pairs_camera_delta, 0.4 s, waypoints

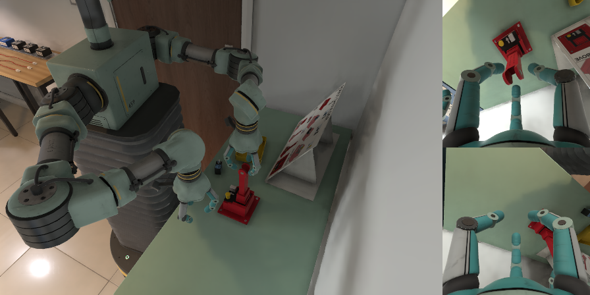R -71 172 780, 4 73 69, 46 -62 63, 47, tips 0 -32 147, 27 16 146, -27 16 146. L 74 54 874, 3 72 69, 46 -62 63, 47, tips 0 32 147, 27 -16 147, -27 -16 147. Base. Camera 860, -3 -73 -69

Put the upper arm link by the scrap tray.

R: position x=+0 y=+0 z=+0 grip=+1 thumb thumb_x=+0 thumb_y=+0 thumb_z=+0 index index_x=+0 index_y=+0 index_z=+0 middle middle_x=+0 middle_y=+0 middle_z=+0 | L: position x=+1 y=+39 z=+38 rotation rx=-0.1 ry=+0.0 rz=+0.0 grip=-11 thumb thumb_x=+0 thumb_y=-5 thumb_z=+0 index index_x=-4 index_y=+3 index_z=+0 middle middle_x=+5 middle_y=+3 middle_z=+0 | base forward=+0 left=+0 turn_left=+0.0
